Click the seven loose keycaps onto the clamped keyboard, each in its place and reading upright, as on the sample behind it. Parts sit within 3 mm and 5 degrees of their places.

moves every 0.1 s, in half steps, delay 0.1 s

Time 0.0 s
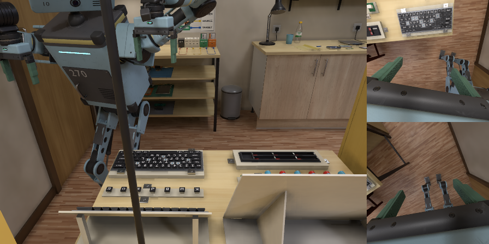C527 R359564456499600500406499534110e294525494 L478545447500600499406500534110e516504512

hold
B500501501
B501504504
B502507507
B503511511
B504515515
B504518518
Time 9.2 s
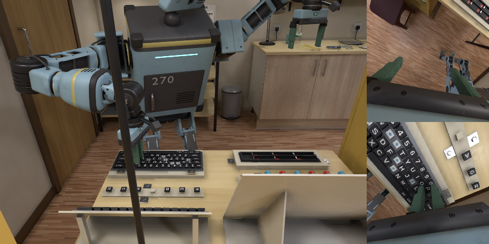C527 R462616411499600500475500403016e387548426 L614545491500600499404500472110e607503567

R494504510498466501500
R497506508500480500500
R499504503500490500500
R500502500
hold
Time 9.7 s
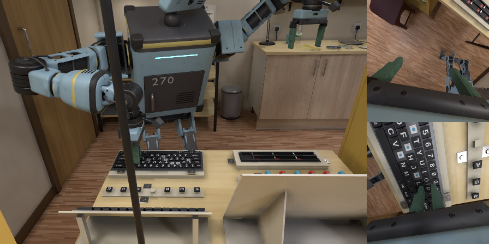C527 R461617413499600499498499400016e386549426 L614545491500600499404500472110e607504567

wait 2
R497504499
R497508499
R497510499
hold
R500502500
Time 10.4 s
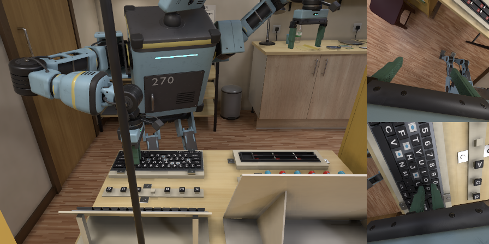C527 R460619413499600499498499400016e385550426 L614545491500600499404500472110e607504567

R500500500500500500505
hold
hold
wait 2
R500496500
R500494500
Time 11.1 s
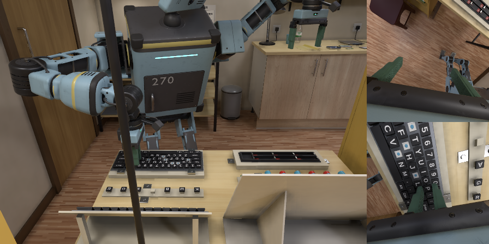C527 R460619413499600499498499400021e385550426 L614545491500600499404500472110e607504567

R500494500
hold
R502498499
R502500499500500500479
R500500500
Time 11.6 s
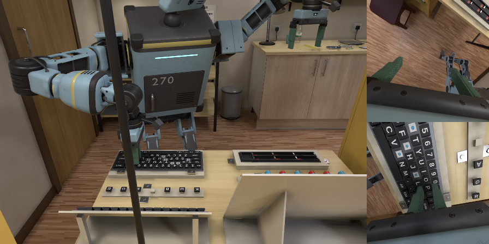C527 R461618413499600499498499400021e385550426 L614545491500600499404500472110e607504567

hold
hold
hold
R500504500
R500510500
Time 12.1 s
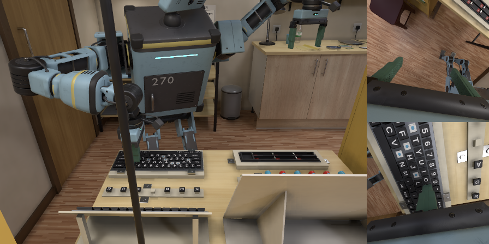C527 R461618413499600499498499400000e385550426 L614545491500600499404500472110e607504567

R500512500
R500512500
R498516501
R498520501
hold
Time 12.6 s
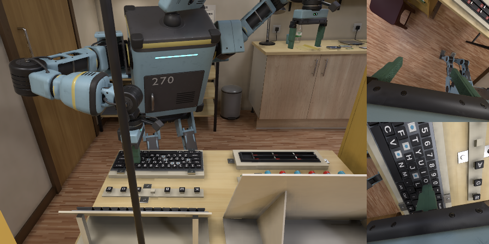C527 R461619413500600499498499400000e385551426 L614545491500600499404500472110e607504567

hold
R498506501
R496494497501500502510
R490482483
R480476463500500500521
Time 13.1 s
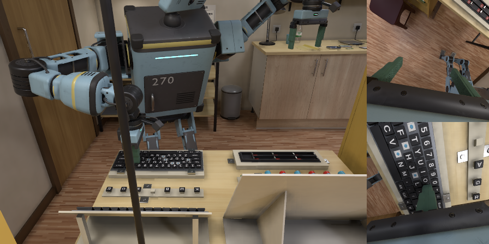C527 R460618412499600499498499400005e385550426 L614545491500600499404500472110e607504567

R467482440e485486509
R456492421500502500505e485490509
R450500408e486498509
R452508412e495506503
R462514429e500506500
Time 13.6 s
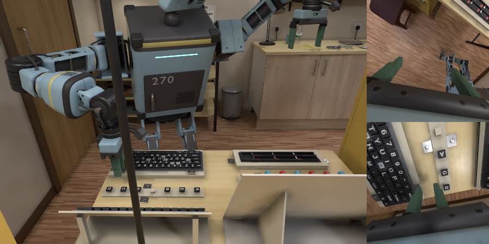C527 R450615393499600500497500400026e382548428 L614545491500600499404500472110e607503567

R473520453
R488510475
R497506493
hold
hold
hold
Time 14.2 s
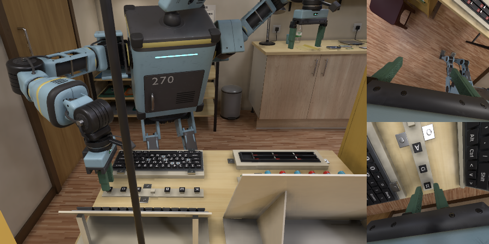C527 R445619384499600500497500400026e383550428 L614545491500600499404500472110e607503567

R500510500
R500520500500498500500
R500520500
R500512500499500498497
hold
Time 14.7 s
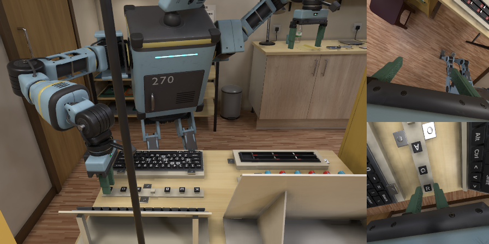C527 R445622384499600500498500400026e383551428 L614545491500600499404500472110e607503567

R498500501500500500490
hold
R503498501500502500500
R512488507500512500500
R528476518500528500500
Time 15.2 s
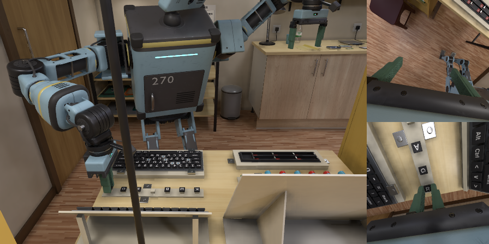C527 R446621385499600499494499400016e383551428 L614545491500600499404500472110e607503567

R549474530500550500500
R568478541502568499500e532486483
R578484549502578499500e541488479
R580490553501582502500e549492477
R583494554501586502500e553496477
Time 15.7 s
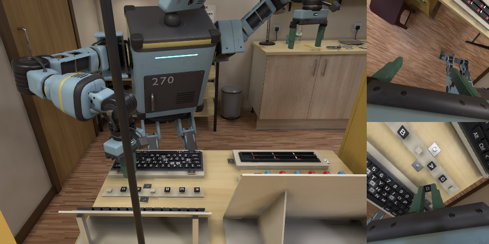C527 R462616394499600499444499417016e389549425 L614545491500600499404500472110e607504567

R584496551500588500500e560498478
R584500551502586499500e561500480
R581504550502582499500e567502482
R570508545500574500500e559504485
R550510532500554500500
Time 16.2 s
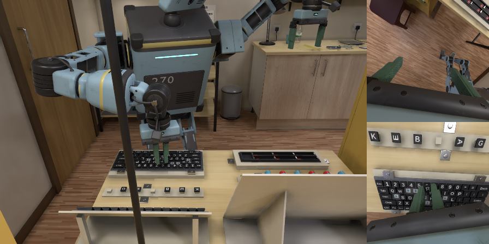C527 R483616408499600500402499481016e406548419 L614545491500600499404500472110e607503567

R530510521500532500500
R513504509499516498500
R503502501
hold
hold
